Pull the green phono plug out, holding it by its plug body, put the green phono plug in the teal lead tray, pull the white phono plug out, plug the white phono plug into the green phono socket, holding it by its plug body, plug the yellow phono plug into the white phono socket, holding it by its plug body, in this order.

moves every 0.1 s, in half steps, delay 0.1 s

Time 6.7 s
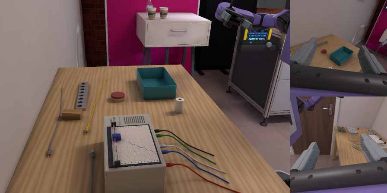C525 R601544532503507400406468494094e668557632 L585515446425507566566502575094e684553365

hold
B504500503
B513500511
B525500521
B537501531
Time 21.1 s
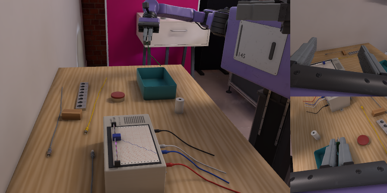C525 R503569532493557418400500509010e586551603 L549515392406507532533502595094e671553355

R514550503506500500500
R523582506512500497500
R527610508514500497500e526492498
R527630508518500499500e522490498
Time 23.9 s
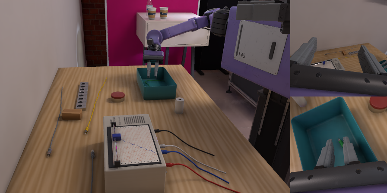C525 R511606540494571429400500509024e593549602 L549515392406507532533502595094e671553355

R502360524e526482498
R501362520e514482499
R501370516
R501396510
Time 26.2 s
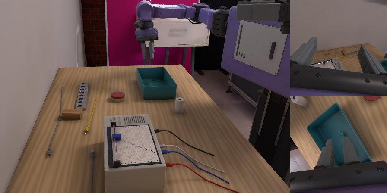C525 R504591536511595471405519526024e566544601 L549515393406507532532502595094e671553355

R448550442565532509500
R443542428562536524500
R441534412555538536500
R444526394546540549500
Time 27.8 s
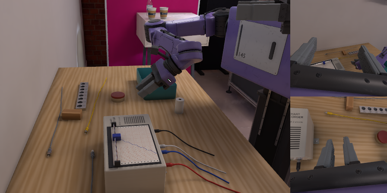C525 R500592451424565498480479596024e512556531 L549515392406507532532502595094e671553355

R549476428459506515500e504512442
R538482449469504510500e505512458
R526488468478502506500e504506474
R513494483
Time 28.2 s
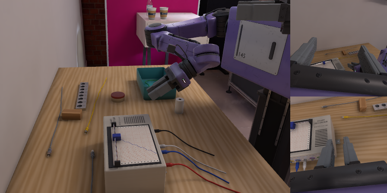C525 R507589441419558488484498599024e513558522 L549515392406507532532502595094e671552355

hold
hold
hold
R503508490500500500495
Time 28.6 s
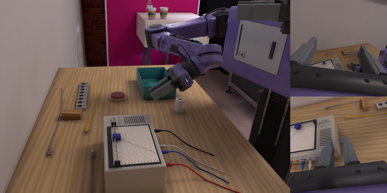C525 R508589440419557487484500599024e513558522 L549515392406507532533502595094e671552356

R508518477
R523534452
R537546429
R552556412
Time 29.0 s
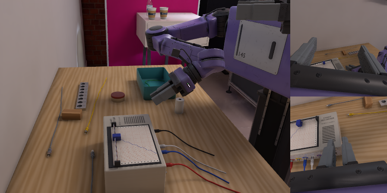C525 R511593433419558487484500599019e515561514 L549515393406507532532502595094e671552356

R559560403500498500500
R559566399
R551568402e562556411
R524564420
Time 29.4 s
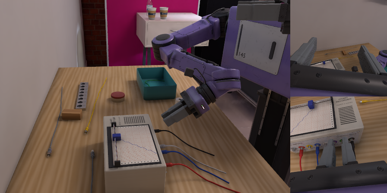C525 R520604417419557487484500599019e523567497 L549515392406507532532502595094e671552355

R498558442
R473548466
R463542483
R463530493
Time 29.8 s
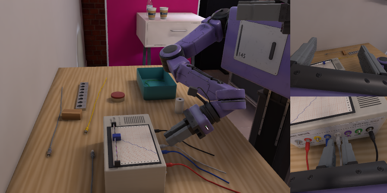C525 R518613409419558487484499599019e529575493 L549515392406507532532502595094e671553355

R472520496
hold
R492504499
hold
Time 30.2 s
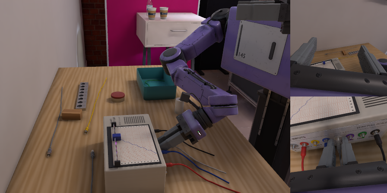C525 R514615408419558486483500599019e530577494 L549515392406507532533502595094e671553355

hold
hold
R500500502500500500481
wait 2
R500500500
hold
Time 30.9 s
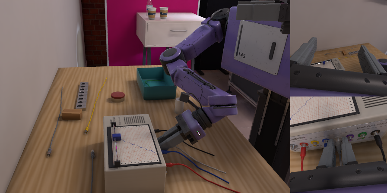C525 R514615409419557486483500599019e530577495 L549515392406507532532502595094e671553355

hold
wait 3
R506500502
R512498503500500498500
R520498505
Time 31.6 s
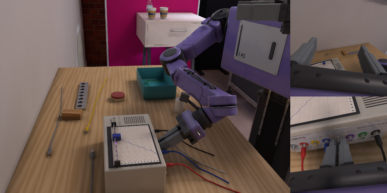C525 R514615408419557486483500599010e530577495 L549515392406507532533502595094e671553355

R526498504
R534500506
R539500507500500500500
R527500506
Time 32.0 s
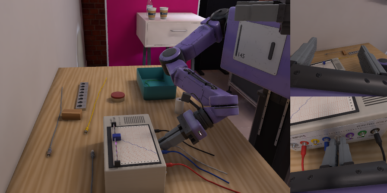C525 R518615409420558486483500599010e530576494 L549515392406507532533502595094e671553355

R510500501
hold
hold
hold
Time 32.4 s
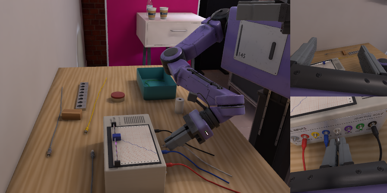C525 R520616409419557486483500599010e530576493 L549515392406507532532502595094e671553355

hold
R503500510
R506500522
R503500542502500498500
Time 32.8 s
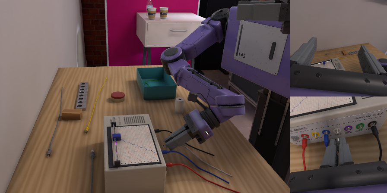C525 R520615410419557486483500599010e529576494 L549515392406507532532502595094e671553355

R498500556
R492500561e473498548
R486500555
R483500539
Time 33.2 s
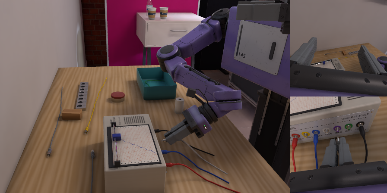C525 R520615419420558486483500599010e525575502 L549515392406507532533502595094e671553355

R484500525500502500500
R489500513
hold
hold
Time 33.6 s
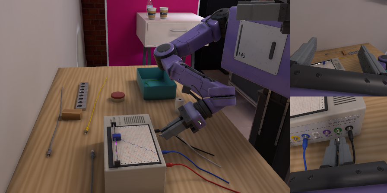C525 R517615423420558487484500599010e523575505 L549515392406507532533502595094e671553355

hold
R494500500
R490500499
R486500499
R486500497
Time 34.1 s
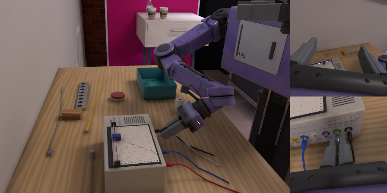C525 R516615423420558487484500599010e523575505 L549515392406507532532502595094e671553355

R486500497
R486500497
hold
R494500500
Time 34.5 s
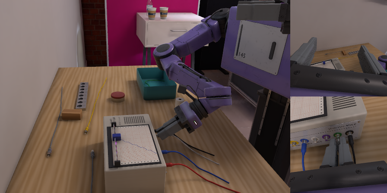C525 R514615423420558487484500599010e523576506 L549515392406507532532502595094e671553355

hold
hold
R488500499
R480500497
R472502496500500502500
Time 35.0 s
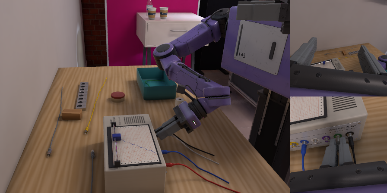C525 R513615422420559487484500599010e523576506 L549515392406507532532502595094e671553355

R466504496
R466504496498500506500
R466504496
hold
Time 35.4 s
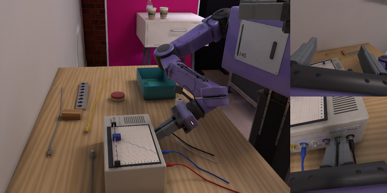C525 R512615422420558487483500599010e523576507 L550515393406507532532503595094e671553356

R474504496500502500500
R484502497
R494500500
R500500502
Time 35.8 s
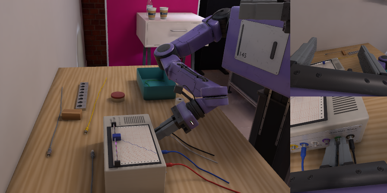C525 R512615422420559487484500599010e523576506 L550515393406507532532503595094e671553356

R504498502
hold
R504498502500500500500
hold
